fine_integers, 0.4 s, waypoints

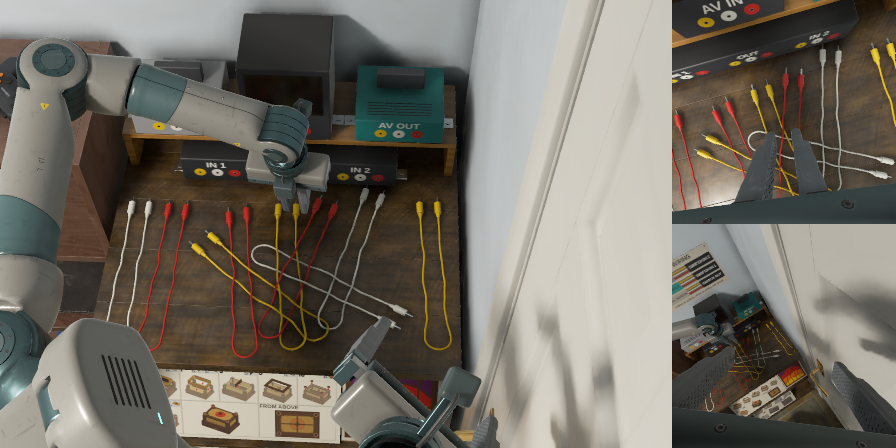R 304 -222 677, 66 30 -69, 5 -93 -36, 128. L 623 285 156, 17 11 -98, 53 -85 0, 20. Base. Camera -41 -419 1527, 41 38 -83, 66 -75 -1
30443,-22207,67670,-25952,1215,-9984,12800,62330,28525,15576,-29539,-8422,-2962,2030,0,0,0

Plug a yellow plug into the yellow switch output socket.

30449,-22152,67667,-25961,1218,-9988,12800,65746,37307,7378,-28488,-10330,-3708,2030,3,-15,-4
